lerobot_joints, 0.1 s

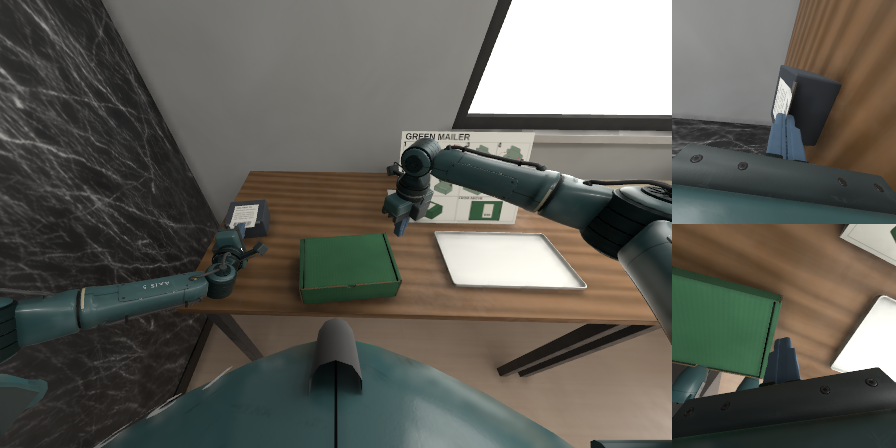R joints 79 35 -85 87 81 -88 19, 512 -166 136, 0 0 -100, 53 -85 -1, 0. L joints 48 52 -89 99 -34 -60 24, 572 282 83, 97 13 -21, -20 -3 -98, 0. Torso joints 413. Base. Head 0 45. Camera 111 0 563, 71 0 -71, 0 -100 0
{"right_j1.pos": 78.9, "right_j2.pos": 34.8, "right_j3.pos": -85.2, "right_j4.pos": 86.6, "right_j5.pos": 81.3, "right_j6.pos": -87.8, "right_j7.pos": 19.4, "right_grip.pos": 0, "left_j1.pos": 48.2, "left_j2.pos": 51.8, "left_j3.pos": -89.4, "left_j4.pos": 98.7, "left_j5.pos": -34.1, "left_j6.pos": -60.1, "left_j7.pos": 24.0, "left_grip.pos": 0, "t1.pos": 413.3, "forward.pos": 0.0, "left.pos": 0.0, "turn_left.pos": 0.0, "pan.pos": 0.0, "tilt.pos": 45.1}

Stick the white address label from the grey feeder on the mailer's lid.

{"right_j1.pos": 78.9, "right_j2.pos": 34.8, "right_j3.pos": -85.2, "right_j4.pos": 86.7, "right_j5.pos": 81.3, "right_j6.pos": -87.8, "right_j7.pos": 19.4, "right_grip.pos": 3, "left_j1.pos": 50.2, "left_j2.pos": 54.8, "left_j3.pos": -90.0, "left_j4.pos": 104.9, "left_j5.pos": -31.1, "left_j6.pos": -62.2, "left_j7.pos": 21.1, "left_grip.pos": 0, "t1.pos": 413.5, "forward.pos": 0.1, "left.pos": 0.0, "turn_left.pos": 0.0, "pan.pos": 0.1, "tilt.pos": 45.0}
